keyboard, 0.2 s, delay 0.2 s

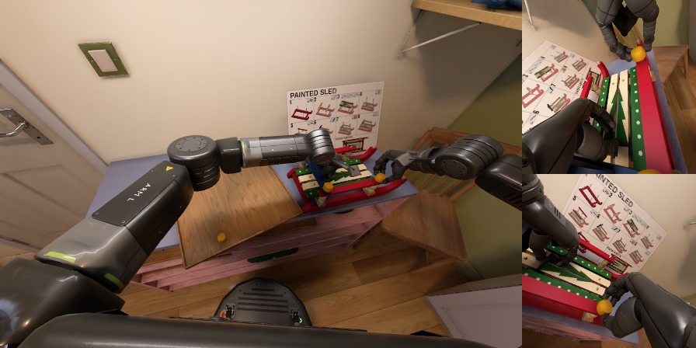R 394 444 352, 0 100 1, -2 -1 100, 19, tips 11 30 124, 25 65 126, 4 62 125, -10 43 56, -22 41 51. L 236 501 401, 0 100 0, -74 0 -68, 16, tips 15 -32 124, 24 -62 125, 7 -62 125, -10 -40 66, -21 -39 60. Base. Head 3 49. Camera 580, 0 77 63, 100 0 0

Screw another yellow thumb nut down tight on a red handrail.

R> z7 thumb 0 -5 0 index 0 5 0 middle 0 4 0 L> z9
